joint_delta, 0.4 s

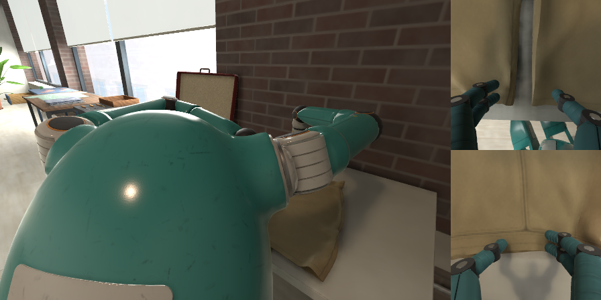R joints 99 68 -73 73 92 -84 -27, 610 -333 115, 0 -1 -100, 57 82 -1, 60, tips 0 -39 145, 12 38 146, -12 38 147. L joints 122 14 -84 109 -90 81 -4, 275 -129 112, 1 1 -100, -58 -82 -1, 83, tips 0 51 145, 12 -50 146, -12 -50 147. Torso joints 381. Base. Camera -293 -160 552, 91 14 -38, 15 -99 0

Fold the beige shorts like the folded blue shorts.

R493499500502497506501501t500500500i500500500m500500500 L495498494498494497502501t500500500i500500500m500499500 B500500500
